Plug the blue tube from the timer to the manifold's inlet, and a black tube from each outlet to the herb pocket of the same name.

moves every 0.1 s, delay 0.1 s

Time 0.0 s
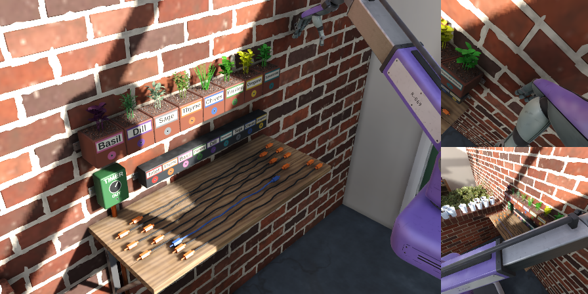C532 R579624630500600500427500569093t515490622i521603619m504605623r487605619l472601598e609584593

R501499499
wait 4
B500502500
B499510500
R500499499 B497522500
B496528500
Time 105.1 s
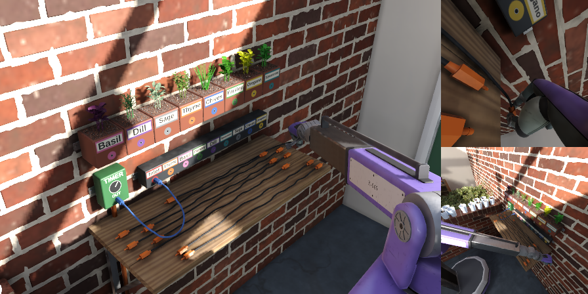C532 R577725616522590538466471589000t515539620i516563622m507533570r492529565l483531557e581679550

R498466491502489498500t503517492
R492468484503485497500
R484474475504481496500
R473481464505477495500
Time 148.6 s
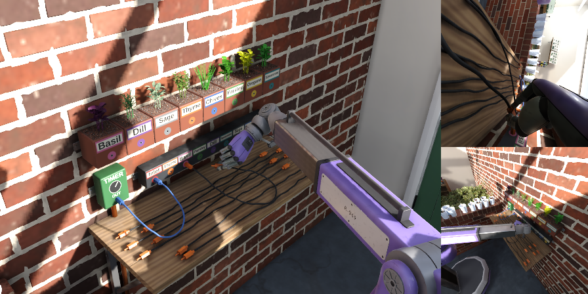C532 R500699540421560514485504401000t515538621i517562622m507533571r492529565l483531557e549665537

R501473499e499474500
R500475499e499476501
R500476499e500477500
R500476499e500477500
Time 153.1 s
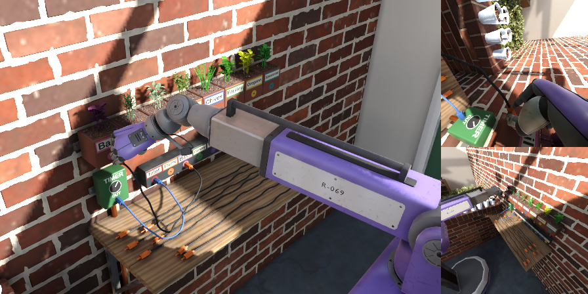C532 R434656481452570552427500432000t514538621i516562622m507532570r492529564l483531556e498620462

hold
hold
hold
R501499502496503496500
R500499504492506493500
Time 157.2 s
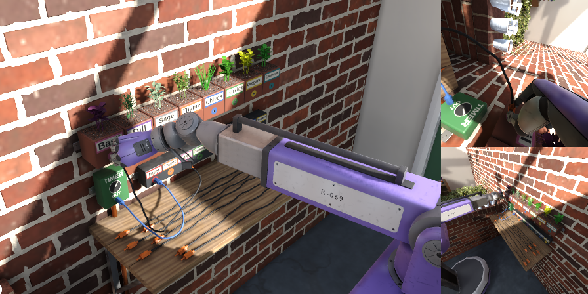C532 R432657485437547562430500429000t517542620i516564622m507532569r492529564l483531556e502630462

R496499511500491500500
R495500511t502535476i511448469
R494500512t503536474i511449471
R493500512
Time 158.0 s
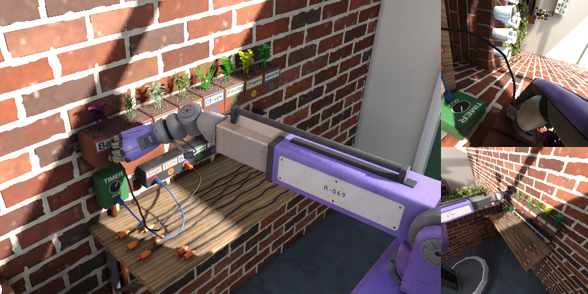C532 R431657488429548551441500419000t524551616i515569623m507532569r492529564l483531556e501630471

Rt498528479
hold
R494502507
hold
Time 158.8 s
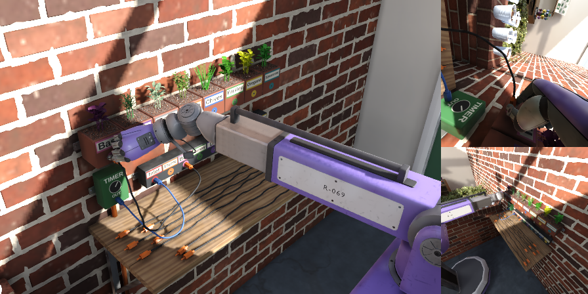C532 R431657488429547552441500419000t526551615i515569623m507532569r492529564l483531556e501630470

Rt500500499r499500500
Ri500502500r499500500
R499501499t499501499i500501500r500500499
Rt500501499i500501500
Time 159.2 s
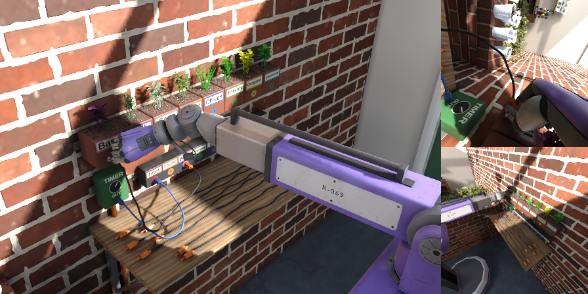C532 R431657488429547552441500420000t526548617i515571623m507532569r492529564l483531556e501630469

Rt500502499
Rt500503498
R501499499i500499500
Rt500504498i500498500
R502498498499501499500t500504498i500497500
R503497495496504495500i500497500
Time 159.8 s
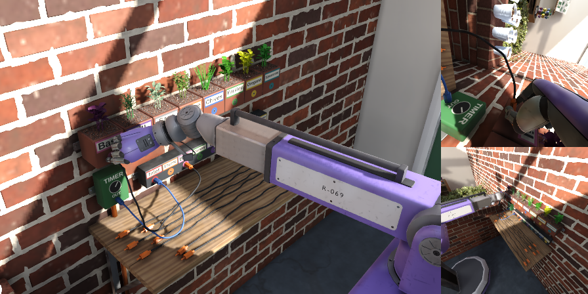C532 R431657488429547552440500420000t526547616i515572623m507532569r493529564l483531556e501630469

R504496493493506492500t500505497i500496500
R505495492491507491500
R506495493491507491500t500506497i500496500
R506495493491507491500t500507496
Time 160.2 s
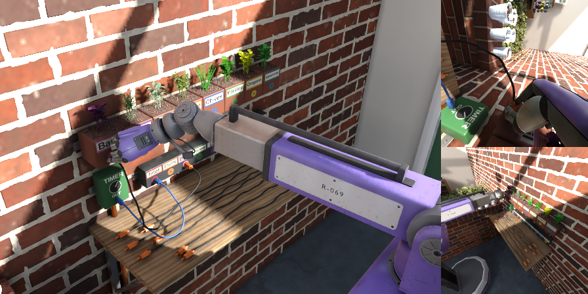C532 R432657486437557553435499424000t526546617i515570623m507532569r493529564l483531556e500626467

R506495493491507491500i500496499
R505495493492507491500t500507496
R505496493492507491500i500495500
R505495493491507491500t500505497
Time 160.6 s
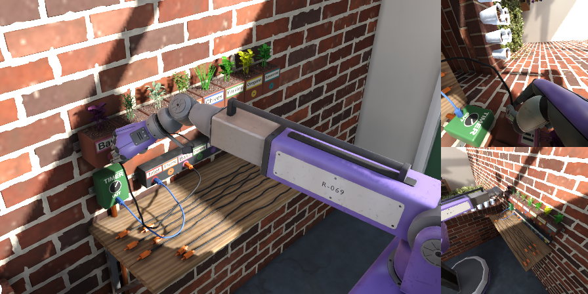C532 R434656484448568551429499429000t526549615i515570623m507532569r493529564l483531556e498621465

R505495495493506493500
R504497497496503496500t501505497
hold
Rt501503498i500499500
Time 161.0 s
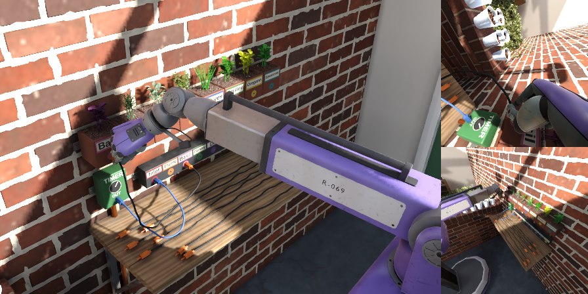C532 R436655481460578548423500436000t525551614i515566623m507532569r493529564l483531556e496616463

hold
Rt501501499i499500500
Rt501500500
hold
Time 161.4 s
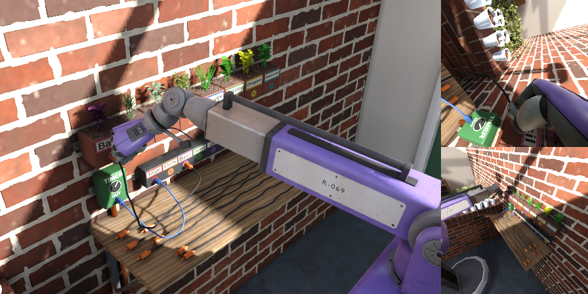C532 R436655481460579547423500436000t526553613i515566623m507532569r493529564l483531556e496616463

Rt500499501i499501500
Rt500499501
Rt497492505i500501500m500500504r500500503l500499504
Rt492482507i500499500m500502510r499500503l499500505
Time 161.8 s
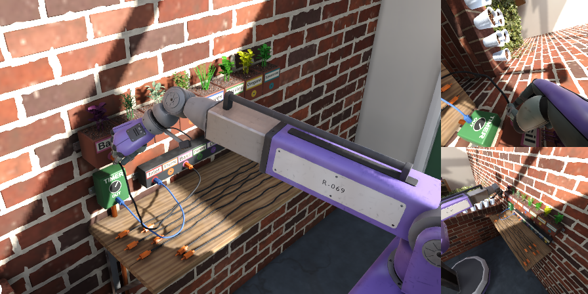C532 R436655481460579547423500436000t526552613i515567623m507532569r493529564l483531556e496616463

Rt489477508i500498500m500501508r499501509l499501510
Rt492484505m500503508l500501506
Rt496493502m499502507
Rm499502507r500501503l501500505
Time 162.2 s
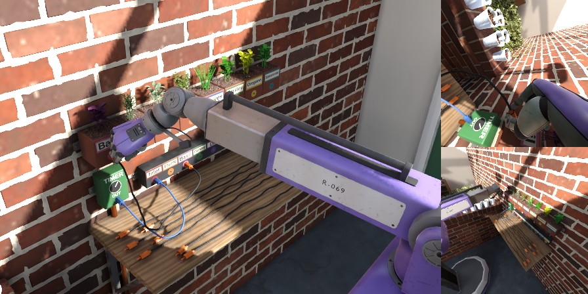C532 R436655481460579547423500436003t517531622i515566623m507533578r492529572l482531564e496616463

Rt499496500i500503500m499502506r500501503
Rt499494500i500506500r500501503
Rt499494500m500501502r500501502l500501502
Rl500501502
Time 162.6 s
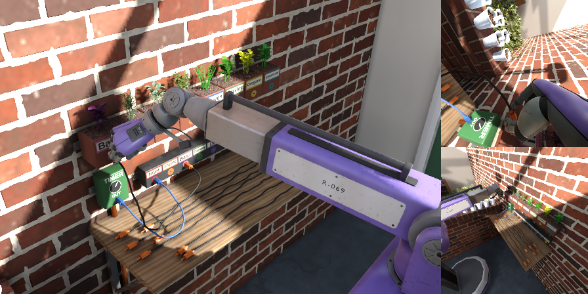C532 R436655481460579547423500436009t515527622i515568623m506536586r492531577l482531568e496616463

hold
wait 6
R500500500
R499502499500500499500
R499503499
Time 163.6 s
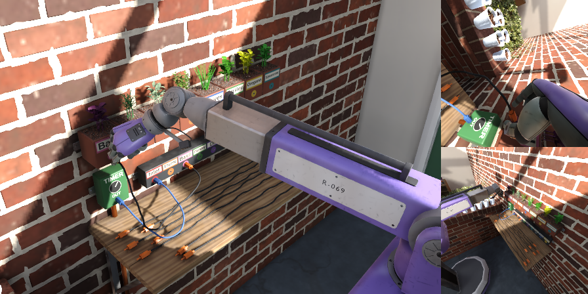C532 R436656481460579547423500436015t515524622i515571623m506536587r492531578l482532570e496616463

R499503499
hold
hold
hold
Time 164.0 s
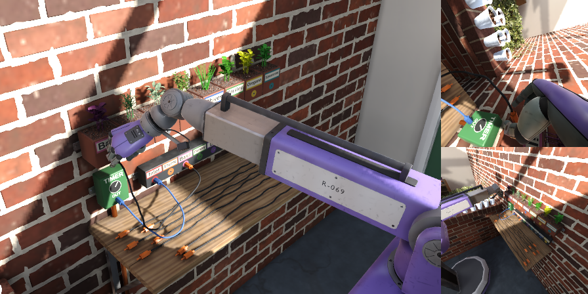C532 R435657481461579547423501436015t515524622i515571623m506536587r492531578l482532570e495617463

Rt500504500
Rt500506500i500499500
hold
Rt500505500
Rt500504500i500499500
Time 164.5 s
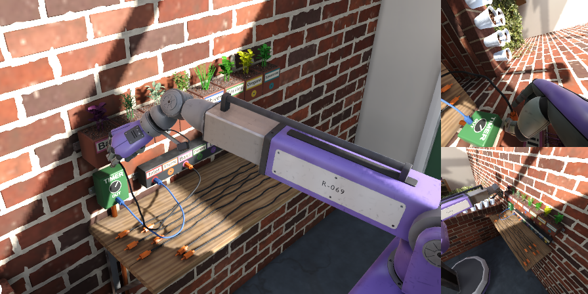C532 R435657481461579547423501436009t515529622i515570623m506536587r492531578l482532570e495617463

Rt500504500i500498500
Rt500504500
Rt500504500
Rt500504500i500498500
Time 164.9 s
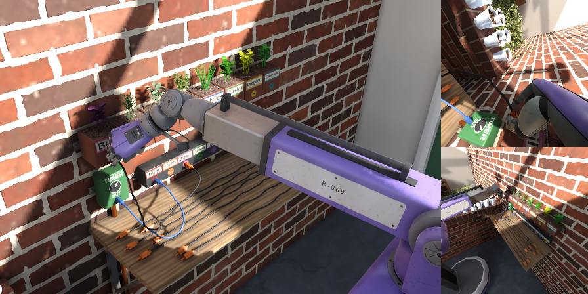C532 R435657481461579547423501436004t515533622i516569623m506536587r492531578l482532570e495617463

Rt500503500
Rt500503500
Rt500503500i500498500
Rt500503500i500498500
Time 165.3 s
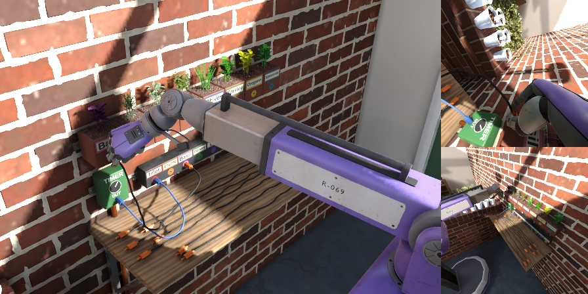C532 R435657481461579547423501436000t515538622i516567623m506536587r492531578l482532570e495617463

Rt500504500i500497500
Ri500496500
Rt499504500i500495499
Ri500495499
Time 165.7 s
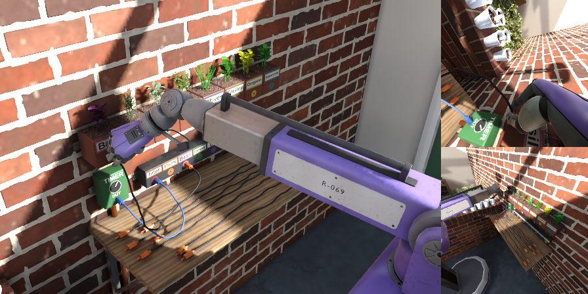C532 R435657481461579547423501436000t516540622i516563622m506537587r492531578l482532570e495617463

Rt499504499
Ri500502500
Rt500505498
Rt501513494i501494499m500498497r500499497l501500498
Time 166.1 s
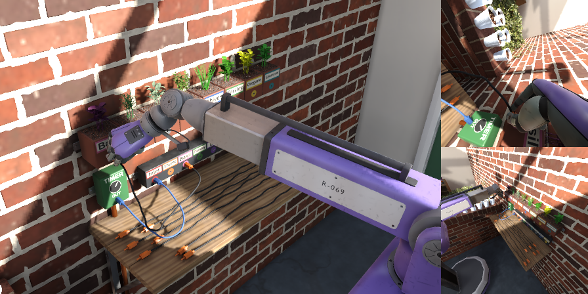C532 R435657481461579547423501436000t516541623i516561622m506537587r492531578l482532570e495617463

Rt502521490i502484496m501498496r500499496l501499496
R501499501t502522489i503482495l502499496
R501499503t502524489i503481494m501498496r500499496l502499496
R501498504t502525489i503481494m500498496r500499496l502500496
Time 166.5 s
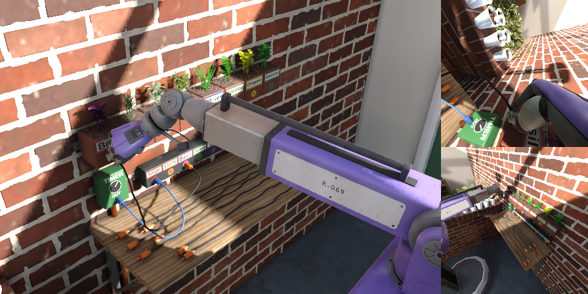C532 R435657481461579547423501436000t516543622i516560622m506537585r492531575l483531566e495617463

Ri503480493m500498496r500499496l501499496
R501498503m500498496r500499496l501499496
R501499504m500498496r500499496l500500497
R500499505t502524488m500498496r500499496
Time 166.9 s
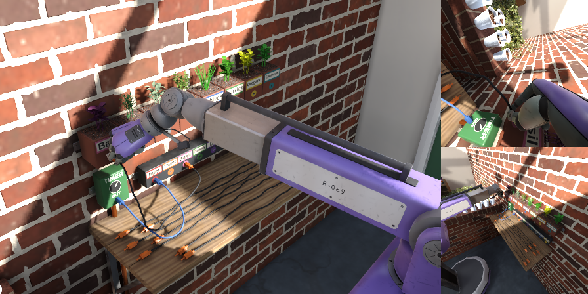C532 R435657481461579547424501435000t516545622i516561622m506537583r492529571l484530561e495617464

R498499507m500499496r500499496l500500498
R496499509m501499496r500499496l500500498
R495500511
R494500512m501499496r500500497l500501499
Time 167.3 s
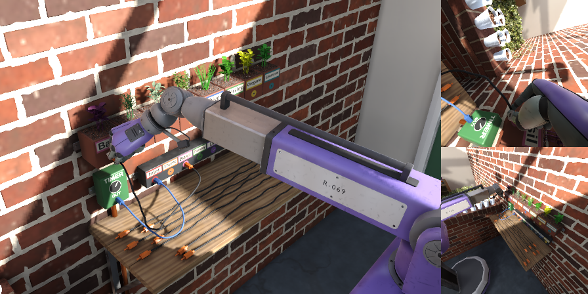C532 R435656482461579547424501435000t516545622i516561622m506537581r492528567l483530558e494617465

R493501513
R492501514
R492502515m500499496r499501498
R493502515t499518492i503484495m500499496
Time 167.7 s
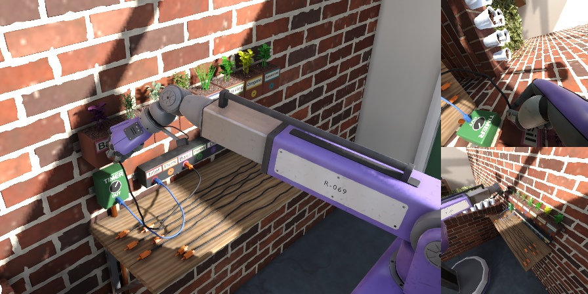C532 R434656483461579547424501435000t519546622i516561622m507537578r492528565l483531557e493617466

R494502512t498513494i502488497m500498498l501500502
Rt497509497i501493499r500501501l501500504
Rt496509496i500492498m500497501r500501503l501500505
Rt496511496i500490498l500500505
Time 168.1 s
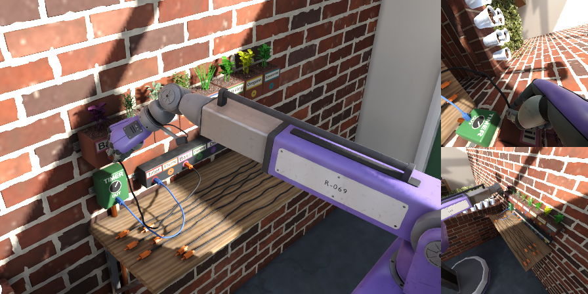C532 R434656484461579546424500435000t520545622i518562622m507535576r492529566l483531558e492616468

Rt497512495i500489497r500500501
Rt497514494i500488497
R495504511
R495506512t497516493i500486496m500499499r500500498l501500500
R494507513t497514494i500488497
R494507513t497515493i501487496
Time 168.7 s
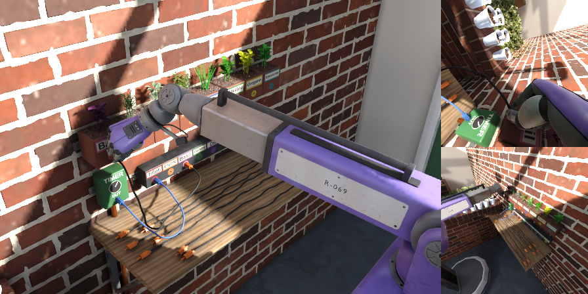C532 R434656484460579546424500434000t520545622i517561622m506533576r492530569l483531561e492616468

R494507512t497517492i501485496m500500499
R498506505
R501506498t498519491i501483495m500499498r499500497l501500499
R503505496i502482494m501499497
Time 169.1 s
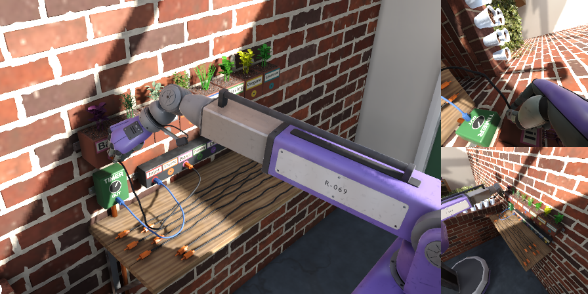C532 R434656484460579546424500435000t519546622i516561622m506534576r492530568l483531561e492617468

R503504495500501500500t499520490i503481494l500500499
R503503496t499512494i502486497m501500501r500500501l500500502
R502503497t499496498i501496499m500500506r500501505l500501505
Rt498485500i499503500m500502511r500502507l500502510
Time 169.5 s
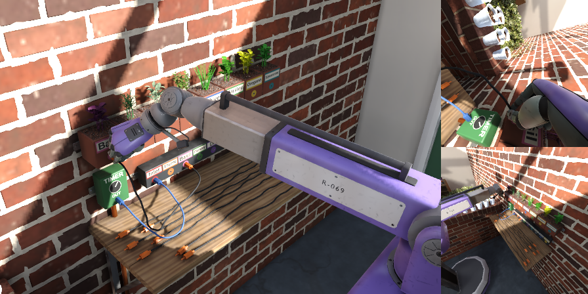C532 R434656483460579547423500436000t517546622i516562622m506534575r492529568l482530560e494617465

Rt499484500i499505501r499501506
Rt499486500i499506501
R502498500t500494500i500503500m500502503r500501503l500501504
R504492498t500499500r500500502l500501502
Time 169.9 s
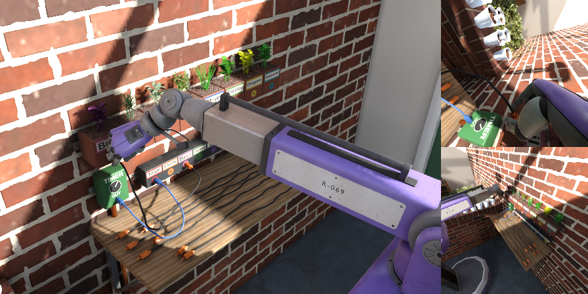C532 R434657482461579547424500436007t515529622i515566623m506536586r491531575l482532568e494618464

R508484496i500499500r500500502
R515473494500502500500l501500501
R524466495501504500500
R537467503502509500500
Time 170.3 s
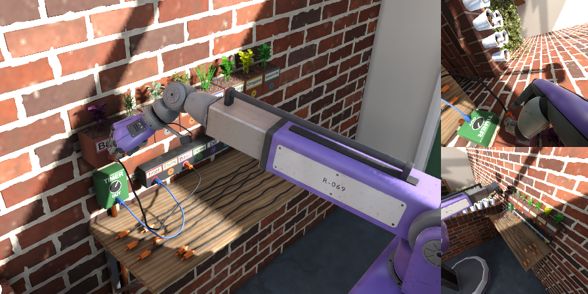C532 R438651480462579548423500437007t515529622i515566623m506537587r491531578l482532570e496613463

R548474515503514500500
R554486528504519499500
R555497537505521499500
R554507542505521499500
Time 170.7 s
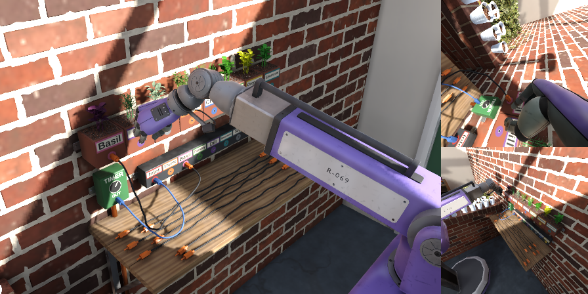C532 R453642485470577555414503449007t515529622i515565623m506537587r491531578l482532570e510606459

R551513544505521499500
R549517545504521499500
R547519546505521499500
R546522547505521498500
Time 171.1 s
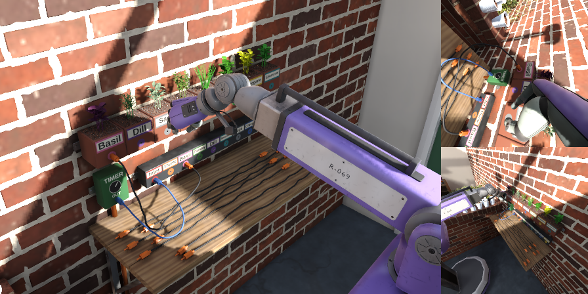C532 R476647504489574566403506478007t515529622i515565623m506537587r491531578l482532570e524610462

R546524548505521498500
R545524547505520499500
R544525548505520499500
R544526548505520499500
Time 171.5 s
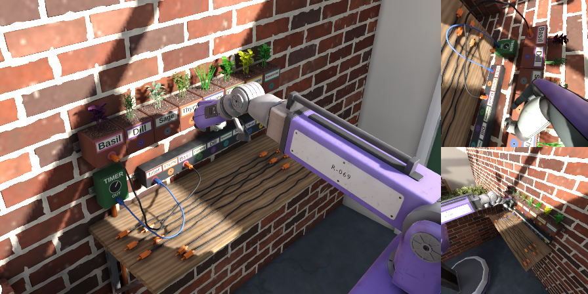C532 R494656522509570571400508505007t515529622i515565623m506537587r491531578l482532570e532618468

R543527548504520498500
R542528548504520498500
R542529549505520499500
R540530550505520499500
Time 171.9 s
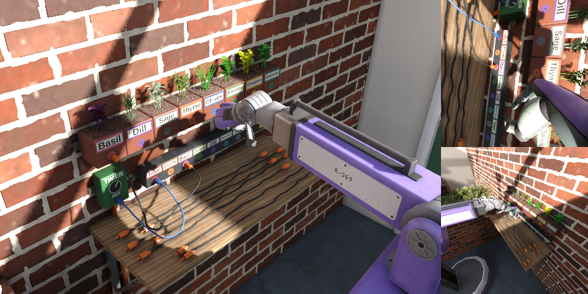C532 R511666540529566569405508531007t515529622i515565623m506537587r491531578l482532570e537627477

R540531550505520499500
R537532550504519499500
R537534550504519499500
R534537550504518498500
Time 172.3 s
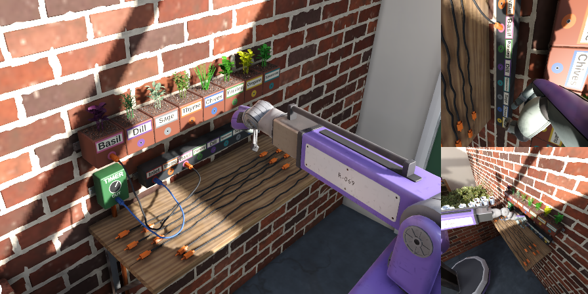C532 R526678559546562563416507554007t515529622i515565623m506537587r491531578l482532570e540638491

R530539550504517498500
R524541548504515499500
R517542544504513499500
R509538534503509499500
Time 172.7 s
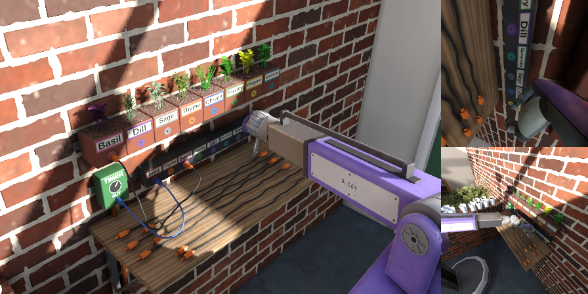C532 R538693577560558555430505571007t515529622i515565623m506537587r491531578l482532570e540652507

R501531524501506500500
R497523515
R496518510500501500500
R497509505
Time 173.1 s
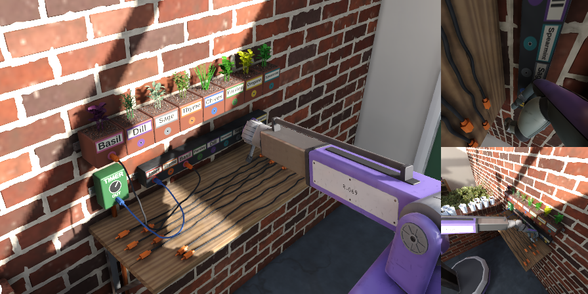C532 R538704586564558551436504577007t515529622i515565623m506537587r491531578l482532570e537664518

hold
hold
hold
R498516497501496500500
R497532495501493501500
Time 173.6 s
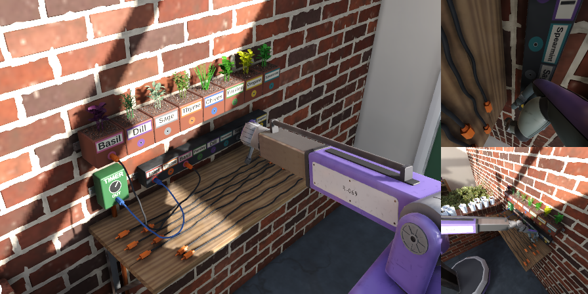C532 R538706587564557551436504576007t515529622i515565623m506537587r491531578l482532570e536666520

R497535495500493501500
R499524498
R500515499
R501511500
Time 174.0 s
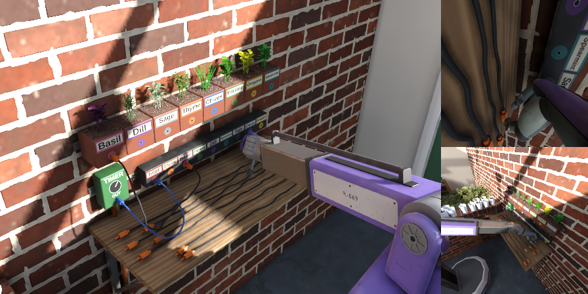C532 R536717586560557556430503572007t515529622i515565623m506537587r491531578l482532570e538676518

R501506500
R501502500
R501500499
Rt500501500i500498500
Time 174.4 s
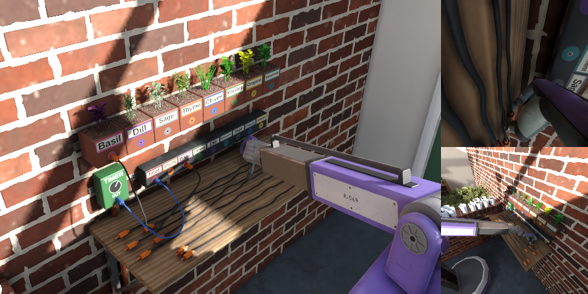C532 R536720586560557556430503571007t515529622i515565623m506537587r491531578l482532570e538679518

Rt500504500i501495499
hold
Rt500505500
Rt500504500i500501500
Rt500504500
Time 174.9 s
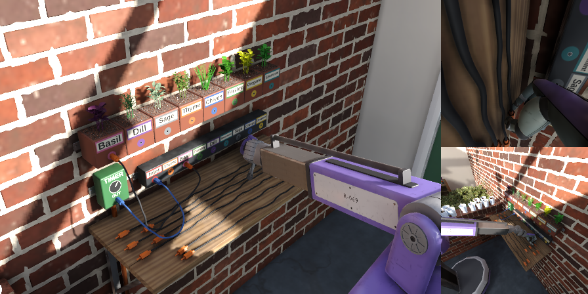C532 R536720586560557556430503571002t515533622i516562622m506537587r491531578l482532570e538679518

Rt501502499i500503500r500500499
Rt501506498i500497500m500498497r500499497l501500498
Rt501509496i501491498m500498496r500499496l502499496
Rm500498496r500499496
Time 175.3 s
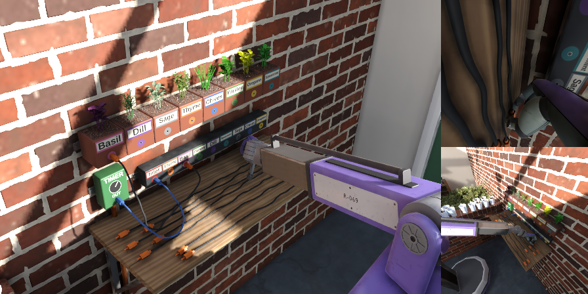C532 R536720586560557556430503572000t515535622i516564622m506536586r491531578l482532570e538679518

R500499500t501509497i501490498m500498496r500499496l502499496
R501497500m500498496r500499496l501499496
R501494500t501506498i501492498m500499496r500499496l501499496
R501490500t500503499i500496499m500499496r500499496l501499496
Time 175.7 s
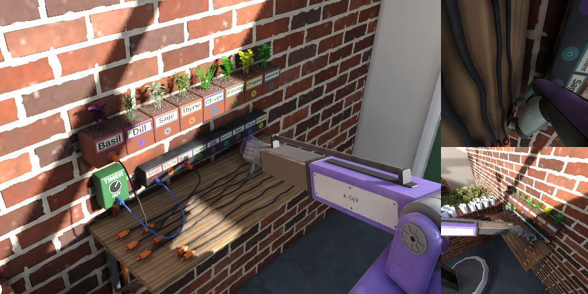C532 R536720586560557556430503572000t515536621i516563622m506534582r492530574l483531565e538679518

R500489499t500502500i500498500m500499496r500499496l501500498
R500491499r500500496l500501499
Rt500503499m500500498
Rt500505499i501495499l500501501
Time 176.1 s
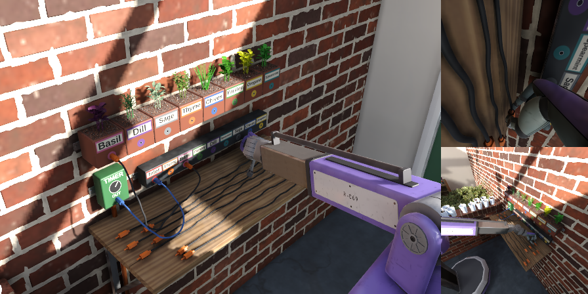C532 R536716586560557556430503571000t515535622i516563622m507532576r492529570l484530561e538676518

Rt500506499i501494499m500501500
hold
hold
hold
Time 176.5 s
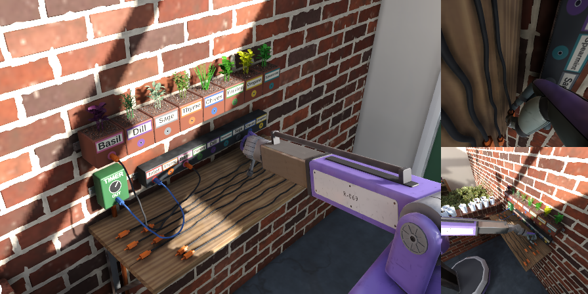C532 R536716586560557556430503571000t515536622i516562622m507533576r492529569l483531561e538676518

hold
R500505500
R499509501
R499509501
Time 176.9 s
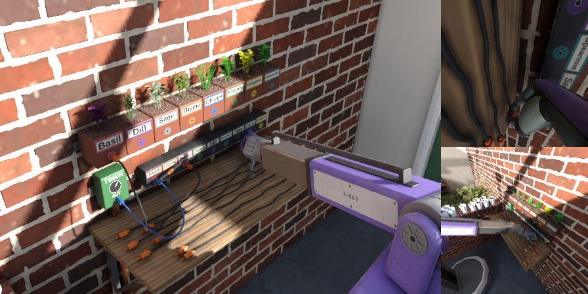C532 R536717586560557556430503572000t515535623i516562622m507533576r492529569l483531561e538676518

R500505501t500505498i500497499r500500499
Rt500502500i500499500r500500499
Rt500499500i501500500r500500499l500500499
Ri500501500r499500500l500500499
